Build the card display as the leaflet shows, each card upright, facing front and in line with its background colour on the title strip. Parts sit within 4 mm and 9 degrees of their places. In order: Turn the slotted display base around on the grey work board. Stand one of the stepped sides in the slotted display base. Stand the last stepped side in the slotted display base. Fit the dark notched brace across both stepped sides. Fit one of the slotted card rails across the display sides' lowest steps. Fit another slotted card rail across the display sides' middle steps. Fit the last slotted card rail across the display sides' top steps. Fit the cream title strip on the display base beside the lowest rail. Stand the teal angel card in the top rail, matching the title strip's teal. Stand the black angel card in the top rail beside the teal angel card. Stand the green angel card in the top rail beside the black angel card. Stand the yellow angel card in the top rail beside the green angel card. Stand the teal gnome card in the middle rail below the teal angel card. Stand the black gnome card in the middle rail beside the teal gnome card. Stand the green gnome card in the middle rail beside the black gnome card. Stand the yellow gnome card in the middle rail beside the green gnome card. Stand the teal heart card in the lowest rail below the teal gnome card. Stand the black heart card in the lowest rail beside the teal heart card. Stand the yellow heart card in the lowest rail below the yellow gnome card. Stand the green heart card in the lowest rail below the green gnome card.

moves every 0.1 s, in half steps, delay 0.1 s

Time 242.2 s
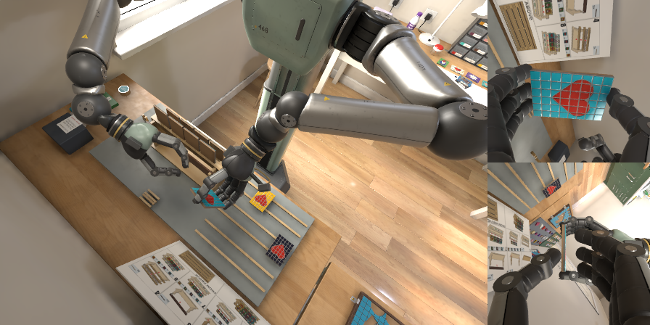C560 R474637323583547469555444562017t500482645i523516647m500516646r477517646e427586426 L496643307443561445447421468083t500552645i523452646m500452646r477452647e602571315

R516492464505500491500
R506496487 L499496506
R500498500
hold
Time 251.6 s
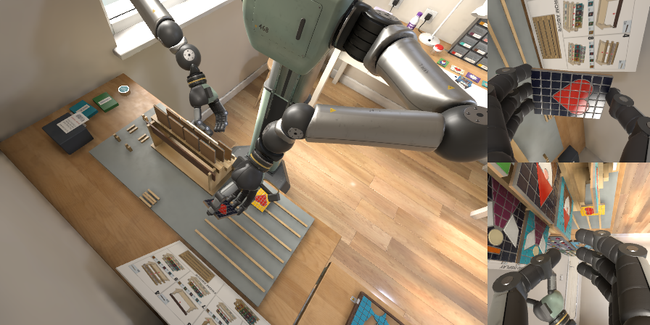C560 R492659373540566437578512562017t500482645i523517646m500516646r477516647e414592473 L503651305449569448443428461083t500552645i523452647m500452647r477451647e606573315

R479444417517494472500e505466438 L473466511489504509500
R478458411518494470500 L487482507
R479468407520494468500 L498494504498502502500
R479474407520494468500
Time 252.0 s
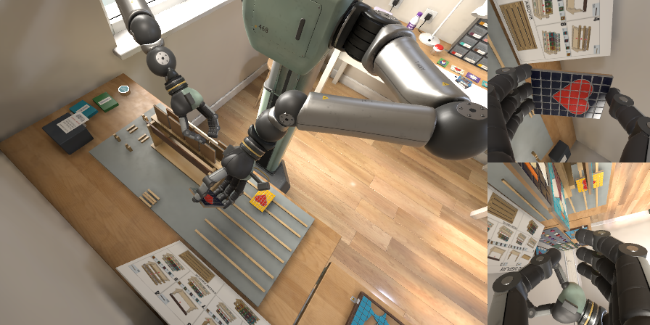C560 R488647355556564447575488565017t500482645i523517646m500516646r477516647e415585460 L496643307443561445447421469083t500552645i523452647m500452647r477451647e601572315

R478476409520492470500 L504500502
R479474407520492470500
R479476407520494468500
R478478411518496470500
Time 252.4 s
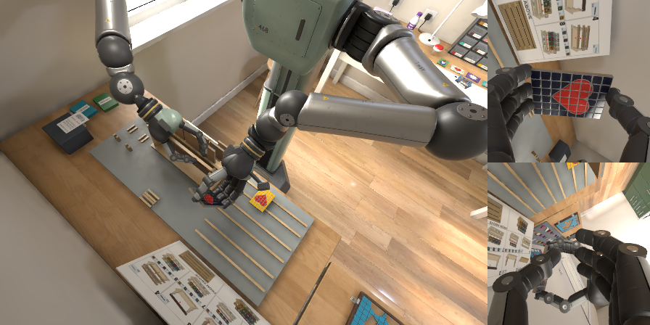C560 R483641334574555461565460565017t500482645i523517646m500516646r477516647e420586440 L496643307442560445447421470083t500552645i523452647m500452647r477451647e602572315

R477478417517496472500
R483482434513496477500
R489486454508498485500
R494492479505500493500
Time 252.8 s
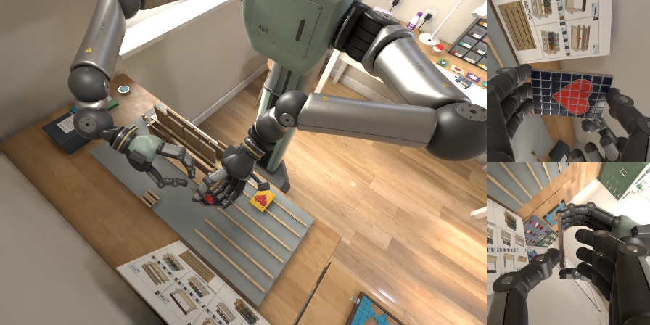C560 R478636316586542471551439561017t500482645i523517646m500516646r477516647e432587418 L496643307442560445447421470083t500552645i523452647m500452647r477451647e602572315

hold
hold
hold
hold
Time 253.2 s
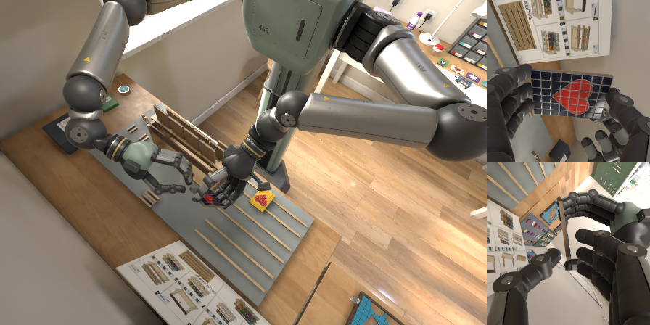C560 R478635313587540472548436560017t500482645i523517646m500516646r477516647e436588414 L496643307442560445447421470083t500552645i523452647m500452647r477451647e602572315

hold
R510504499
R523510497498500500500t500502500i500499500m500499500r500498500
R537518492496498500500i500500501r500499500
